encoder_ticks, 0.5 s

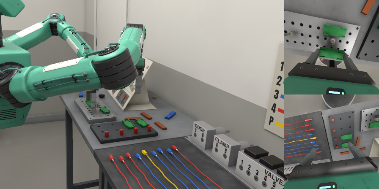R joints 127 61 -107 113 -68 98 -118, 489 -319 234, 0 0 -100, 20 98 0, 110. L joints 115 15 -113 111 109 -68 76, 466 -7 77, 0 0 -100, -20 -98 0, 79. Torso joints 601. Base. Camera -164 -1265 549, 57 77 -29, 81 -58 6
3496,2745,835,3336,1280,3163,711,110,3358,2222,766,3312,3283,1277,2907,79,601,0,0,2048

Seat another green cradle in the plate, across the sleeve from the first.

3497,2744,836,3335,1281,3164,711,110,3344,2214,750,3313,3262,1294,2917,68,600,0,0,2048
